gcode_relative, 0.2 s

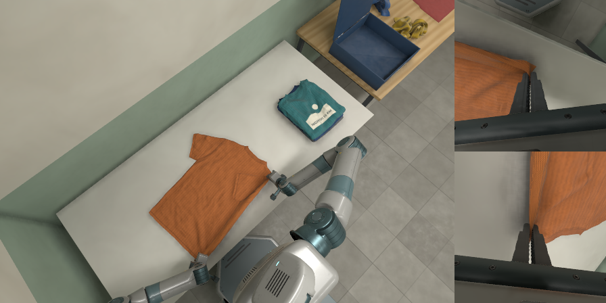R 382 -408 834, 47 -12 -87, 88 7 47, 5. L 312 192 852, 24 0 -97, -48 87 -12, 4. Base. Camera 220 53 2425, 26 -23 -94, -67 -74 -1

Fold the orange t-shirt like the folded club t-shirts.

T1 G91 G1 X-0.5 Y-0.1 Z0.0 A0.0 B0.0 C0.0 S6.6
T2 G91 G1 X-0.4 Y-0.1 Z-0.7 A0.0 B0.0 C0.0 S0.5
